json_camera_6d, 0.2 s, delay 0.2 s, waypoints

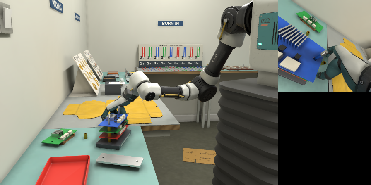R -103 144 1044, 0 97 23, -97 -6 24, 72, tips 15 4 125, 24 90 126, 6 90 125, -10 40 64, -21 39 59. Base. Camera 1190, 0 -97 -22
{"arm": {"position": [-0.103, 0.144, 1.044], "rotation": [-0.243, 0.219, -0.945, -0.970, -0.055, 0.237], "gripper": 0.072, "thumb": [0.015, 0.004, 0.125], "index": [0.024, 0.090, 0.126], "middle": [0.006, 0.090, 0.125], "ring": [-0.010, 0.040, 0.064], "little": [-0.021, 0.039, 0.059]}, "base": [0.000, 0.000, 0.000]}

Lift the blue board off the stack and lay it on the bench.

{"arm": {"position": [-0.103, 0.135, 1.042], "rotation": [-0.243, 0.219, -0.945, -0.970, -0.055, 0.236], "gripper": 0.072, "thumb": [0.015, 0.003, 0.125], "index": [0.024, 0.090, 0.125], "middle": [0.006, 0.091, 0.126], "ring": [-0.010, 0.040, 0.064], "little": [-0.021, 0.039, 0.059]}, "base": [0.000, 0.000, 0.000]}
